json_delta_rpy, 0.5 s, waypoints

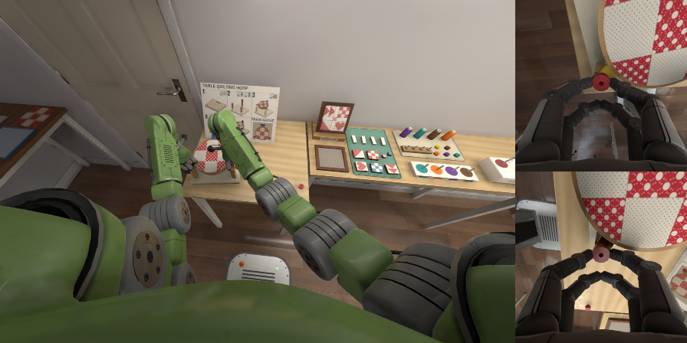R 519 154 990, 1 -6 -100, 99 16 0, 20, tips 18 -17 146, 18 18 146, -18 5 142, -18 -7 143. L 477 368 989, -1 0 -100, -11 -99 0, 20, tips 18 18 146, 18 -18 147, -18 -6 143, -18 5 143. Base. Camera 101 9 1653, 51 5 -86, 10 -99 0

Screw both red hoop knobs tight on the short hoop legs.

{"right": {"position": {"x": 3.5, "y": 0.6, "z": 2.9}, "rotation": {"roll": 0.1, "pitch": -0.2, "yaw": 7.0}, "grip": 0.21, "thumb": {"thumb_x": 0.0, "thumb_y": -3.2, "thumb_z": 0.4}, "index": {"index_x": 0.0, "index_y": 4.8, "index_z": 0.5}, "middle": {"middle_x": 0.0, "middle_y": 4.5, "middle_z": 0.1}, "ring": {"ring_x": 0.0, "ring_y": -3.6, "ring_z": 0.3}}, "left": {"position": {"x": 0.1, "y": -2.3, "z": 3.8}, "rotation": {"roll": 0.2, "pitch": -0.4, "yaw": 7.2}, "grip": 0.21, "thumb": {"thumb_x": 0.0, "thumb_y": 4.0, "thumb_z": 0.5}, "index": {"index_x": 0.0, "index_y": -3.8, "index_z": 0.4}, "middle": {"middle_x": 0.0, "middle_y": -3.6, "middle_z": 0.5}, "ring": {"ring_x": 0.0, "ring_y": 4.5, "ring_z": 0.5}}, "base": {"forward": 0.2, "left": 0.1, "turn_left": 0.0}}
